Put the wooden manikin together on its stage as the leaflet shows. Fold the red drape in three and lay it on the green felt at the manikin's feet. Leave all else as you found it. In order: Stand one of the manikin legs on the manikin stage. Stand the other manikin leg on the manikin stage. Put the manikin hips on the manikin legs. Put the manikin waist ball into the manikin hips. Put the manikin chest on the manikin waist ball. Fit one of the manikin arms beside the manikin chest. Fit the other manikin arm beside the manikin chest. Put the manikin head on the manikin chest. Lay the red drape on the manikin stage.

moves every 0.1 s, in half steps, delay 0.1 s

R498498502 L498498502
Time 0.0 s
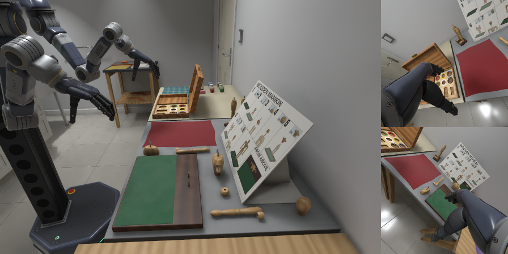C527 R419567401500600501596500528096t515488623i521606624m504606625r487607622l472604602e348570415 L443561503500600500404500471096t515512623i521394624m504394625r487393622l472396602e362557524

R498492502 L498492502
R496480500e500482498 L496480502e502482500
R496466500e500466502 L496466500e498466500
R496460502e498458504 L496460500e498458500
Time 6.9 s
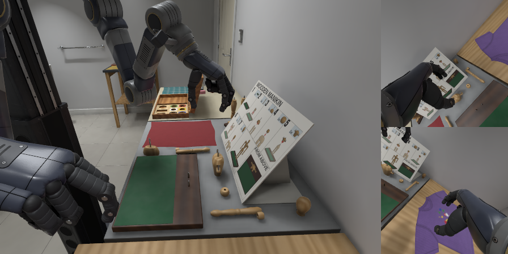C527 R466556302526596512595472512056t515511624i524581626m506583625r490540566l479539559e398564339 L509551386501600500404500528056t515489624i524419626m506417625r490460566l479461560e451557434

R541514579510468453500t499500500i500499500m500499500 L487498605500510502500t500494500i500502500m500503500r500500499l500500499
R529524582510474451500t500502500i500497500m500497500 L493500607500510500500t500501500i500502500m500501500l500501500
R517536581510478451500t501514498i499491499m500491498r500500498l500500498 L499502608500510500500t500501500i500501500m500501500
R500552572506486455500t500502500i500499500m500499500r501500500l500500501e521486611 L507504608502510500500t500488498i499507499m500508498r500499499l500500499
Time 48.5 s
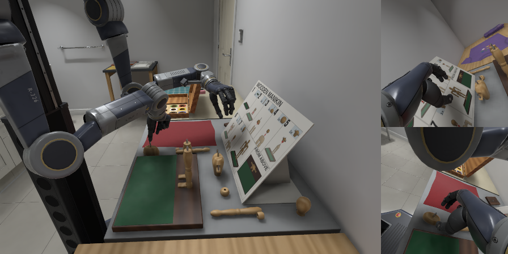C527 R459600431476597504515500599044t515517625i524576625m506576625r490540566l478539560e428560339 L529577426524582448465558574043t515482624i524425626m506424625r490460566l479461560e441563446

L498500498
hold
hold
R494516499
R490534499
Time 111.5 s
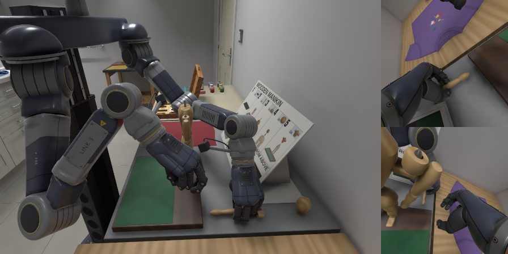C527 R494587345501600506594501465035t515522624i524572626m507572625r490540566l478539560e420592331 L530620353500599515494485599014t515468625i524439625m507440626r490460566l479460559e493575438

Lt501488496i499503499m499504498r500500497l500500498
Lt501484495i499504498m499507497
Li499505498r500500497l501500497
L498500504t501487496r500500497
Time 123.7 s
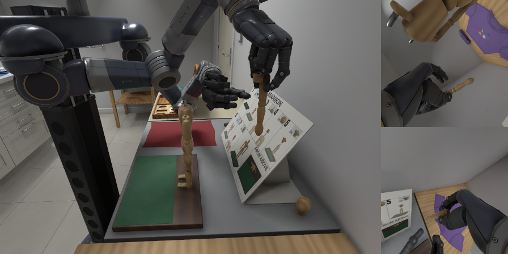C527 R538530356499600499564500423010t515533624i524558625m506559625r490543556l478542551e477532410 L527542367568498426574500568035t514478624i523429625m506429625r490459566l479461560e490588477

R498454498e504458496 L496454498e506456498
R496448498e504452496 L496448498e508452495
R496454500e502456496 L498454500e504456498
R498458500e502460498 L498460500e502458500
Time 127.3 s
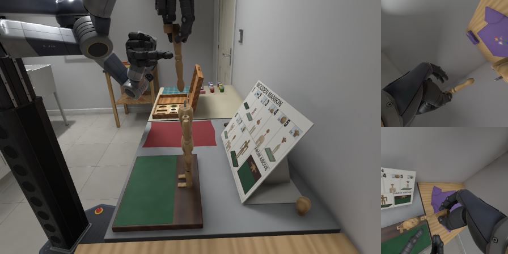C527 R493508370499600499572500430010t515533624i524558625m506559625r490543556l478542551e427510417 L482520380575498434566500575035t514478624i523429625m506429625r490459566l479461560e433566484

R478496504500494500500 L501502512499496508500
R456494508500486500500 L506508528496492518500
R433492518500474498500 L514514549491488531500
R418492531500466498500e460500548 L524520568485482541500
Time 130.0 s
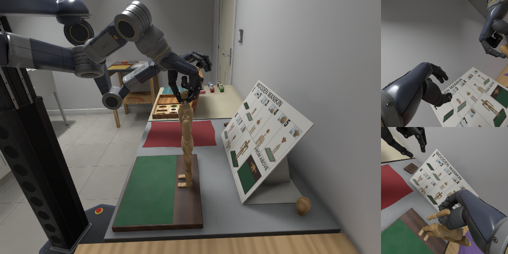C527 R494551398502600502596498529010t515533624i524558625m506559625r490543556l478542551e413529428 L511546450564557449455582535035t514478624i523429625m506428625r490459566l479461560e404580487

L498498496
hold
hold
R498502496498500502500
R498506496
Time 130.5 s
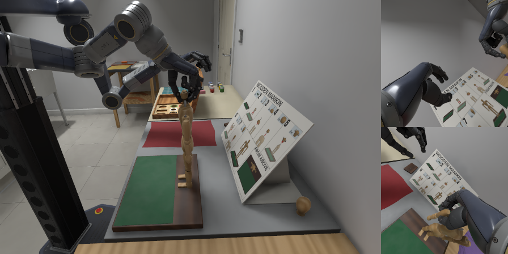C527 R494552397501600501596499529010t515533624i524558625m506559625r490543556l478542551e413529428 L511546449564557449455582536035t514478624i523429625m506428625r490459566l479461560e404580487

R498508498498502502500
R498508498
R498508500498500500500
R496508498
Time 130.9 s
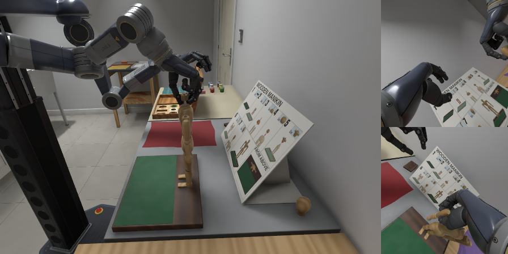C527 R495554397500600500596500529010t515533624i524558625m506559625r490543556l478542551e412530428 L511546449564557449455582536035t514478624i523429625m506428625r490459566l479461560e404580487

R496508498
R498506498
hold
R498500498
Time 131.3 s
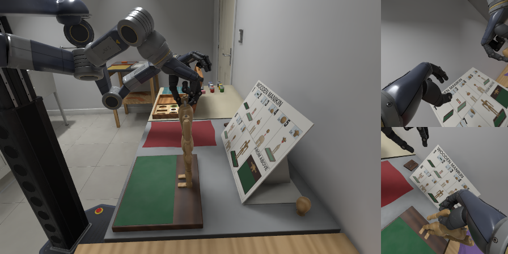C527 R494555397500600500596500529010t515533624i524558625m506559625r490543556l478542551e412531428 L511546449564557449455582536035t514478624i523429625m506428625r490459566l479461560e404580487

hold
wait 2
R498504500
R498508500
R496510500
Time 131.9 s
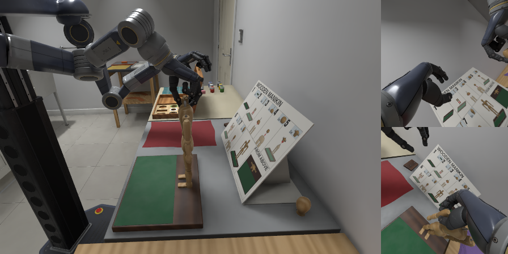C527 R495556398500600500596500529010t515533624i524558625m506559625r490543556l478542551e412532428 L511546449564557449455582536035t514478624i523429625m506428625r490459566l479461560e404580487

R496510500500502500500
R498512502
R498510502
R498506500
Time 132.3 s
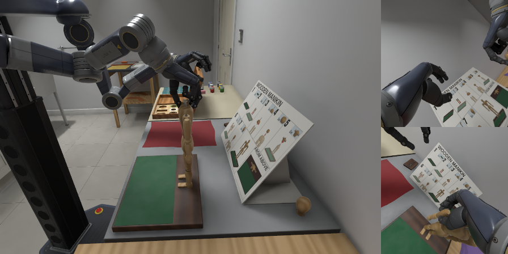C527 R495559398500600500596500528010t515533624i524558625m506559625r490543556l478542551e411533428 L511546449564557449455582536035t514478624i523429625m506428625r490459566l479461560e404580487

hold
hold
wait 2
Rt500507498i499496499m500497499
Rt501500500i500499500m500499500
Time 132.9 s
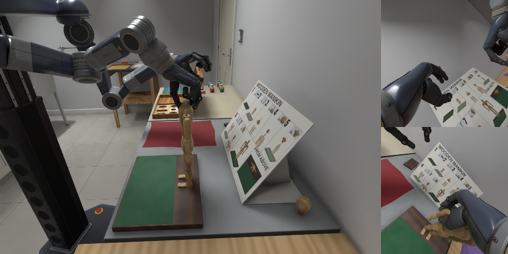C527 R495559398500600500596500528010t515533624i524558625m506559625r490543556l478542551e411534428 L511546449564557449455582536035t514478624i523429625m506428625r490459566l479461560e404580487

Rt500498500i500502500m500502500
Rt500497500i500503500m500503500
Rt500497500i500504500m500504500
Rt500493500i500509500m500508500r500499502l500499501
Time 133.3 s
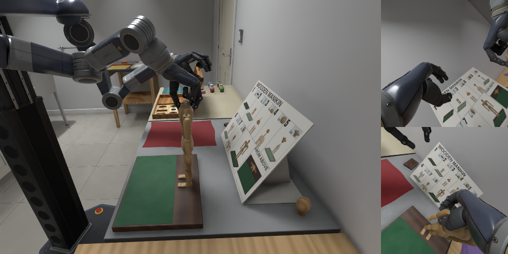C527 R495559398500600500596500528016t515530624i524561626m506562625r490543556l478542551e411534428 L511546449564557449455582536035t514478624i523429625m506428625r490459566l479461560e404580487

Rt500492500i500511500m500510500r500497503l501498505
Rr500498506l500499503
Rm501504500r500499504l501498505
Rl500500503
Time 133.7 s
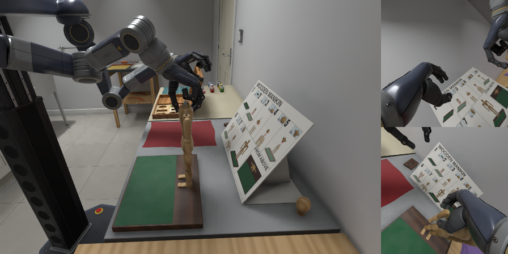C527 R495559398500600500596500528034t515522624i524572626m506571625r490540561l478540555e411534428 L511546449564557449455582536035t514478624i523429625m506428625r490459566l479461560e404580487

Rr500500502
Rr500500502l500500502
R496492498m500501500r500500502
R496480498r500500502
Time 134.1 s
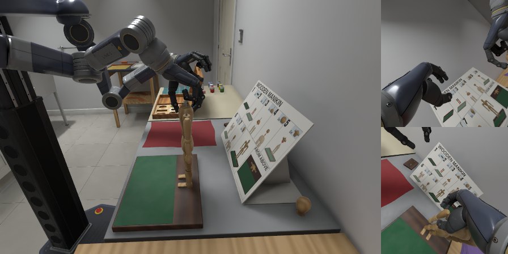C527 R495559398500600500596500528035t515522624i524572626m507571625r490541563l478540558e411533428 L511546449564557449455582536035t514478624i523429625m506428625r490459566l479461560e404580487

R498462498r500500502l501500501e510474503
R498444498r500500502e516460503
R498442498502500500500
R496456496l500499501
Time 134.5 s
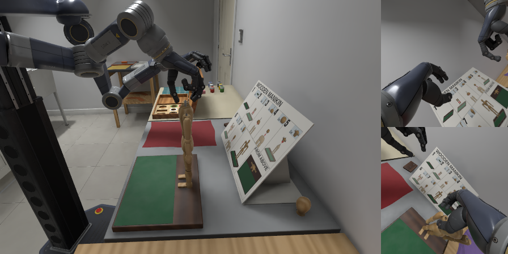C527 R495549398500600500596500528035t515522624i524572626m507572625r490540565l479540559e413527429 L511546449564557449455582536035t514478624i523429625m506428625r490459566l479461560e404580487

R498474496
hold
hold
hold
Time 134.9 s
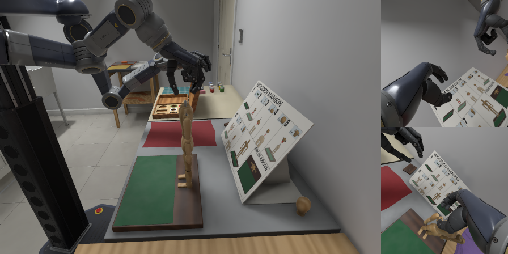C527 R495545398500600501596500528035t515522624i524572626m507572625r490540566l478539560e414525428 L511546449564557449455582536035t514478624i523429625m506428625r490459566l479461560e404580487

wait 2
Re503516492
Re510542475
Re515562459
Re516564450
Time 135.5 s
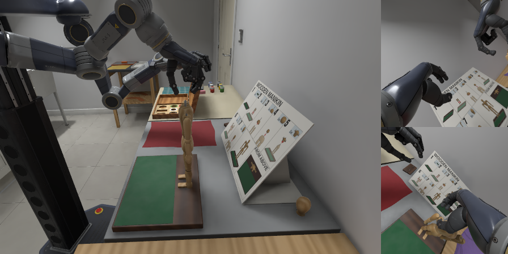C527 R495545398500600500596500528035t515522624i524572626m507572625r490540566l478539560e416533424 L511546449564557449455582536035t514478624i523429625m506428625r490459566l479461560e404580487

Re516556448
Re513554445
R496498500e513548443
Re513540441
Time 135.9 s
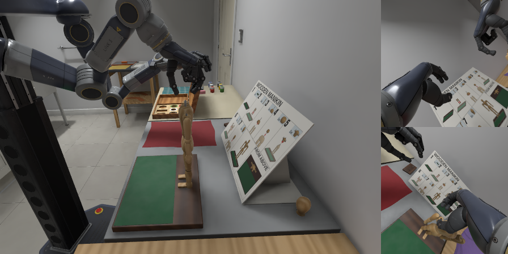C527 R495545398500600500596500528035t515522624i524572626m507572625r490540566l478539560e419545412 L511546449564557449455582536035t514478624i523429625m506428625r490459566l479461560e404580487

R498498498e513536439
Re513530439
Re513526437
Re511522437
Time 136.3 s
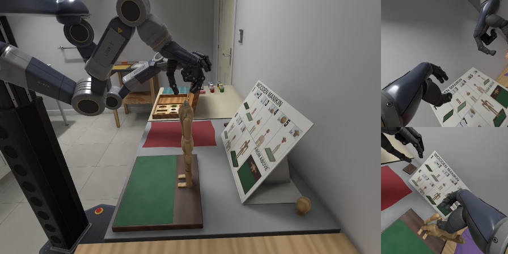C527 R495545398500600500596500528035t515522624i524572626m507572625r490540566l478539560e422552398 L511546449564557449455582536035t514478624i523429625m506428625r490459566l479461560e404580487

Re511516437
Re509512441
hold
hold
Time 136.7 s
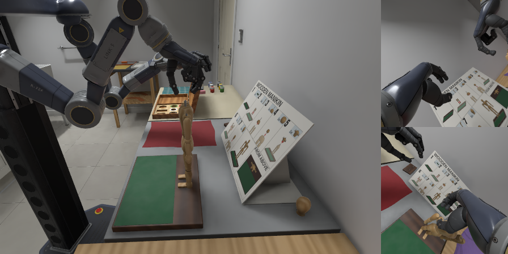C527 R494546398500600500596500528035t515522624i524572626m507572625r490540566l478539560e423554387 L511546449564557449455582536035t514478624i523429625m506428625r490459566l479461560e404580487

hold
R499484492502500496500
R500468482501502494500
R501446464503504490500
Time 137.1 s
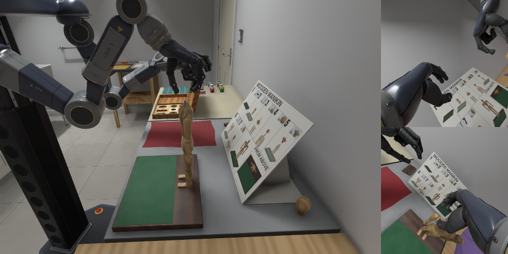C527 R495542397502600501596498527035t515522624i524572626m507572625r490540566l478539560e424553387 L511546449564557449455582536035t514478624i523429625m506428625r490459566l479461560e404580487

R500430450505504486500
R495424440505502484500
R488426435505502484500
R478432430503502484500
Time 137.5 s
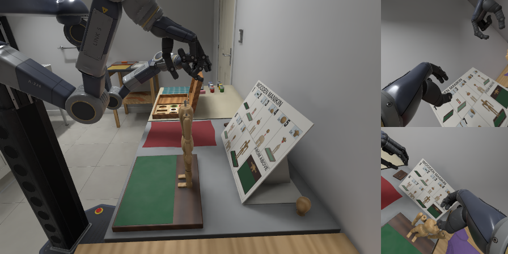C527 R495527384514599504596486525035t515522624i524572626m507572625r490540566l478539560e430547382 L511546449564557449455582536035t514478624i523429625m506428625r490459566l479461560e404580487

R470444430499500486500
R467464443
R466482459498498498500
R469490464498498498500e500502452
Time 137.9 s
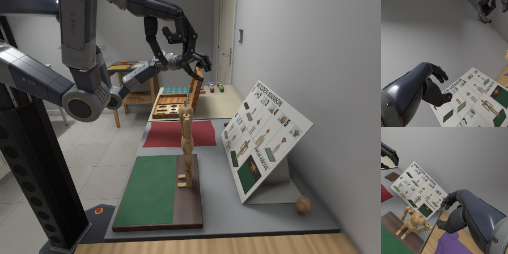C527 R489518372520598504595480525035t515522624i524572626m507572625r490540566l478539560e432544376 L511546449564557449455582536035t514478624i523429625m506428625r490459566l479461560e404580487

R467492463498500498500e486510387
R450506456496498504500e462514333
R434524449497496510500e440510330
R424540452497498516500e428508360
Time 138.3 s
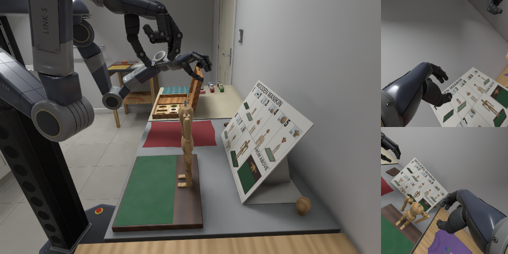C527 R479520362518598500595483527035t515522624i524572626m507572625r490540566l478539560e425546346 L511546449564557449455582536035t514478624i523429625m506428625r490459566l479461560e404580487

R425550462500498518500e423512392
R432556474502498520500e425516422
R440556479502500520500e433518445
R457544486501500514500e447514464
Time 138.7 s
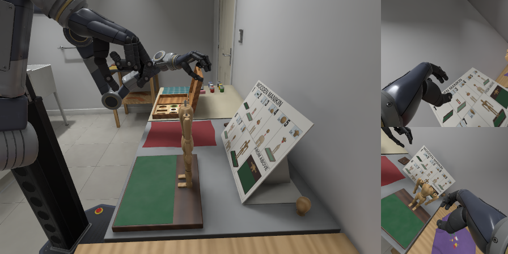C527 R464531355504600500596496528035t515522624i524572626m507572625r490540566l478539560e409549328 L511546449564557449455582536035t514478624i523429625m506428625r490459566l479461560e404580487

R473528492501500508500e464508475
R486512497e483502485
R494502499
hold
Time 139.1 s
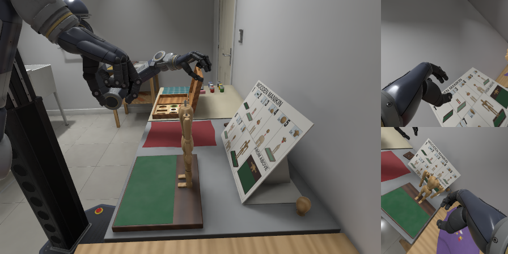C527 R460535354501600500596499528035t515522624i524572626m507572625r490540566l478539560e404550324 L511546449564557449455582536035t514478624i523429625m506428625r490459566l479461560e404580487

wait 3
R498500502
hold
hold
R498498502
hold
hold
B505500500
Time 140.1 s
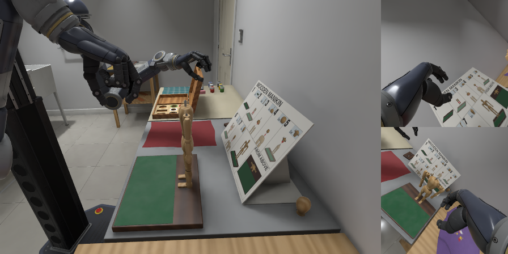C527 R460535354500600500596500528035t515522624i524572626m507572625r490540566l478539560e404550324 L511546449564557449455582536035t514478624i523429625m506428625r490459566l479461560e404580487

B515500500
B526501500
B534501501
B542501501
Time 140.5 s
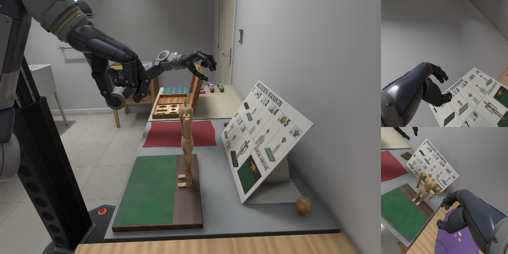C527 R469535353501600500596499528035t515522624i524572626m507572625r490540566l478539560e414550322 L520546447564557449455582536035t514478624i523429625m506428625r490459566l479461560e414580485

B548501501
B551501501
B551501501
B550501501
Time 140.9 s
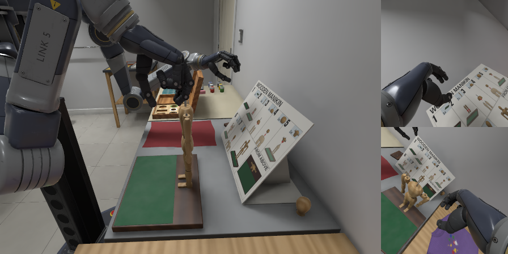C527 R492536349500600500596500528035t515522624i524572626m507572625r490540566l478539560e436550319 L543546444564557449455582536035t514478624i523429625m506428625r490459566l479461560e435580482

B547500500
B541500500
B534501501
B525501501
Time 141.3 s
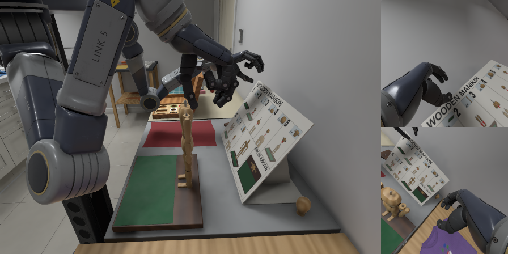C527 R511536345500600500596500528035t515522624i524572626m507572625r490540566l478539560e454550315 L561546441564557449455582535035t514478624i523429625m506428625r490459566l479461560e453580478

R492496503500500500500 B515500500
L492496503
hold
hold
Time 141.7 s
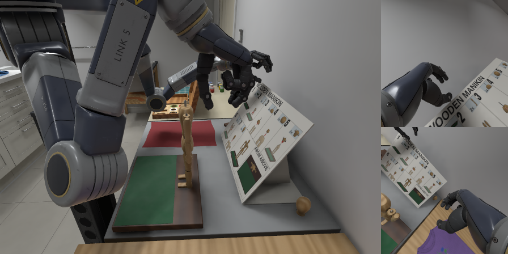C527 R513535345500600500596500528035t515522624i524572626m507572625r490540566l478539560e458550315 L564546440564557449455582535035t514478624i523429625m506428625r490459566l479461560e456580477

R500500502
hold
hold
hold
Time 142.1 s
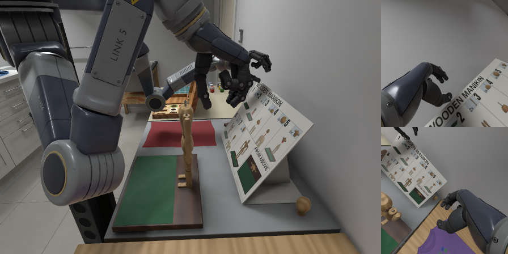C527 R514536345500600500596500528035t515522624i524572626m507572625r490540566l478539560e458550315 L564546440564557449455582535035t514478624i523429625m506428625r490459566l479461560e457580478

hold
hold
hold
R508510501t500494500i500505500m500505500e489502493 L486500499500502500500
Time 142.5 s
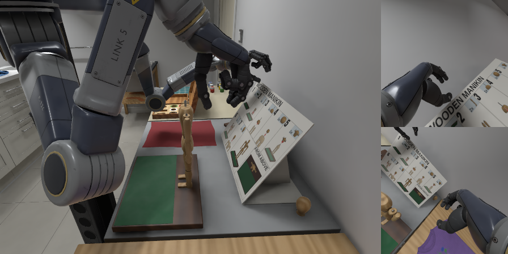C527 R513535345500600500596500528035t515522624i524572626m507572625r490540566l478539560e458550315 L564546440564557449455582535035t514478624i523429625m506428625r490459566l479461560e457580478

R520524500500500498500t500491500i500508500m500508500e479502486 L470502499500506502500
R532542499e469510485 L444502497502512502500
R544558500502498496500e470520499 L423502496502516502500
R552568502501498494500e477532516 L413504495502520502500
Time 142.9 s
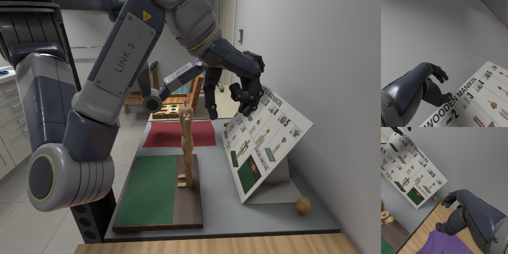C527 R521544345501600501596498529051t515513624i524580626m507580625r490540566l478539560e452552313 L553546439560558445457581540035t514478624i523429625m506428625r490459566l479461560e450581475

R556572501501500494500e484536523 L411506495502520504500
R558572501501500494500e490536529 L409506496504520504500
R558572501501498494500e495536537 L409506496504520504500
R556574501501498494500e497532534 L409506494504522504500
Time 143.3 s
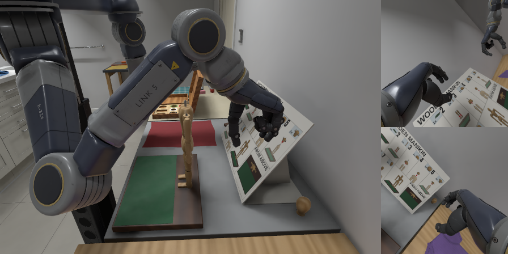C527 R534560345505600502595495530052t515513624i524580626m507580625r490540566l478539560e450560319 L533548438550561439462579548035t514478624i523429625m506428625r490459566l479461560e440583469

R556574501499500494500e498524526 L409506494504522504500
R556572501499500494500 L413506495502520504500
R556572501501500494500 L419504495502518502500
R558572501501498492500 L440504497502514502500
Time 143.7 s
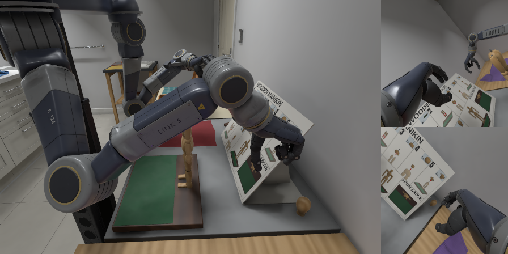C527 R547576345508600503595491530052t515513624i524580626m507580625r490540566l478539560e451563324 L514549436540563434468578554035t514478624i523429625m506428625r490459566l479461560e432582461

R558572501 L462502499502510502500
R558572501501500494500 L480500500
R558572503501500492500
R557568505
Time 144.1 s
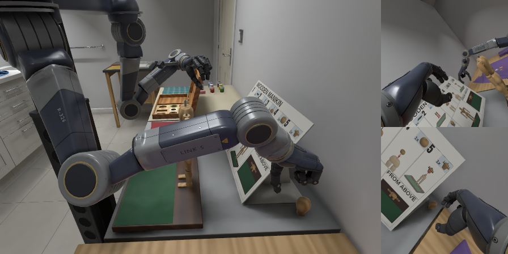C527 R560593346512599505594487530052t515513624i524580626m507580625r490540566l478539560e455564328 L509550435537564433470577556035t514478624i523429625m506428625r490459566l479461560e430582459

R553560510499500494500
R546544524
R539524535500500496500
R525508534
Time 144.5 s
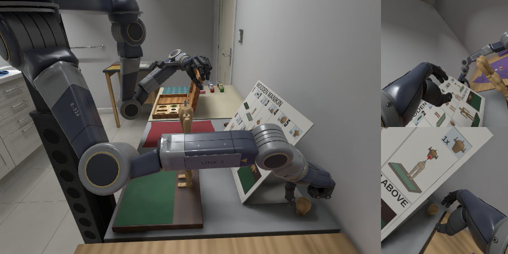C527 R571603350514599505594485531052t515513624i524580626m507580625r490540566l478539560e463561332 L509550435537564433469577556035t514478624i523429625m506428625r490459566l479461560e430582459

R512500525
R505498514
hold
hold
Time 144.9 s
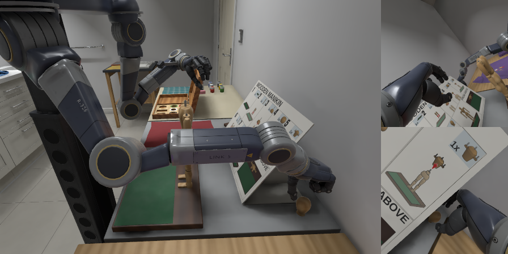C527 R573603353515599504594485531052t515513624i524580626m507580625r490540566l478539560e464560334 L509550435537564433470577556035t514478624i523429625m506428625r490459566l479461560e430582459

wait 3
L498500502
L498500504
hold
hold
L498500500
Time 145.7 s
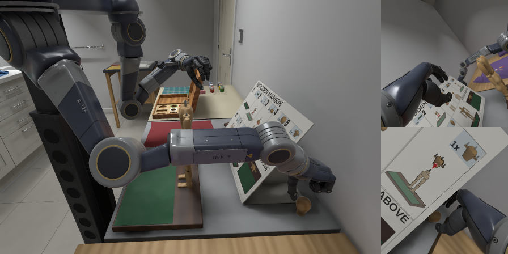C527 R573603353515599505594485531052t515513624i524580626m507580625r490540566l478539560e464560334 L509550436537564433469577556035t514478624i523429625m506428625r490459566l479461560e431582459

hold
R498500502
R500512500
R502524500
R504536502
R504540502
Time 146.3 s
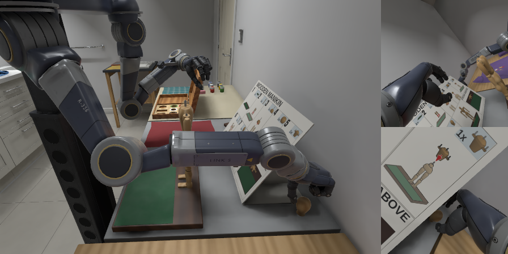C527 R574608353515599505594485531052t515513624i524580626m507580625r490540566l478539560e465561335 L509550436537564433469577556035t514478624i523429625m506428625r490459566l479461560e431582459

R504534502
R502524502
R500512500
Re502494496
